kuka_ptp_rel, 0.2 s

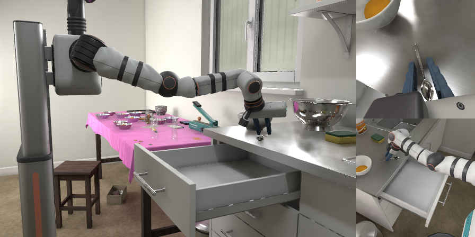R joints 62 16 39 29 -76 -53, 654 -299 168, 48 26 -84, 62 -78 11, 26. Torso joints 787. Camera -61 -1135 359, 41 90 -14, 91 -41 0

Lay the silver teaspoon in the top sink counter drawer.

PTP_REL {A1 1.01, A2 -0.30, A3 -3.05, A4 -0.14, A5 1.85, A6 -0.98}
